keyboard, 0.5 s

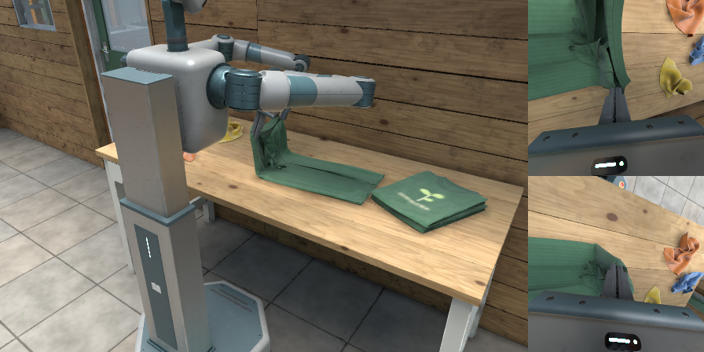R -55 658 1597, -29 94 18, -79 -34 51, 2. L 69 657 1799, -28 94 18, -80 -34 50, 2. Base. Camera 1648, -1 47 88, 100 3 0

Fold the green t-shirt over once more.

R> d34 r20 s22 i2 j3 x1 L> d34 r21 s22 i2 j3 x2
